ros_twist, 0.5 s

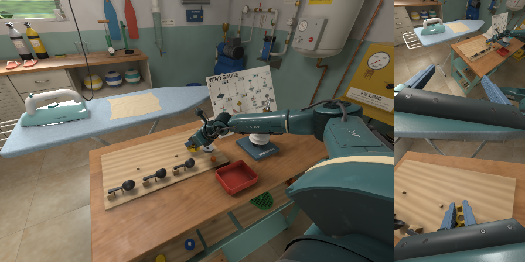R 590 -352 61, 65 25 -71, 37 -93 1, 17. L 370 389 391, 57 -62 -53, -77 -63 -9, 110. Base. Head -35 36. Camera 101 -50 533, 67 -46 -58, -57 -82 0

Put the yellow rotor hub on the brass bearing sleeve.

right_twist: {linear: {x: -0.086, y: -0.132, z: 0.170}, angular: {x: 0.01, y: -0.01, z: 0.02}}
right_gripper: {position: 0.000}
left_twist: {linear: {x: 0.000, y: 0.000, z: 0.000}, angular: {x: 0.00, y: 0.00, z: 0.00}}
left_gripper: {position: 0.110}
cmd_vel: {linear: {x: 0.000, y: 0.000}, angular: {z: 0.000}}
head: {pan: 0.00, tilt: 0.00}
